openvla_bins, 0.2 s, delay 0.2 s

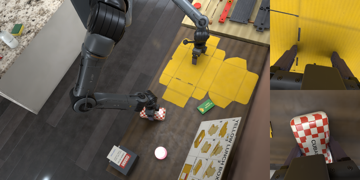R 107 137 1267, 17 45 88, -23 88 -40, 69. L 415 -219 1396, 17 44 88, -51 80 -31, 94. Base. Camera 2015, -17 -45 -88

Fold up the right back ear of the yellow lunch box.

128 128 128 128 128 128 228 128 128 129 128 128 128 255 128 128 128
